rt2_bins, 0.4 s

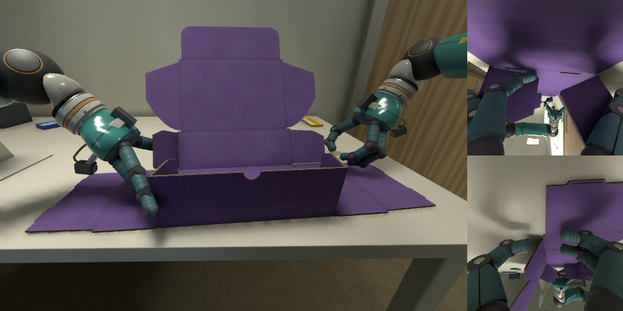R 586 -227 19, -6 57 -82, -99 -11 0, 43, tips 0 -30 129, 12 29 130, -12 29 130. L 481 101 24, 3 -72 -69, 100 8 -4, 126, tips 0 108 123, 12 -21 146, -12 -108 124. Base. Head 0 24. Camera 191 0 198, 91 0 -41, 0 -100 0

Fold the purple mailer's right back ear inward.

0 116 162 131 128 128 128 170 128 128 128 128 128 128 128 128 128 128 128 128 128 128 128 0 128 128 128 128 128 128 128 128 128 128 128 128 128 128
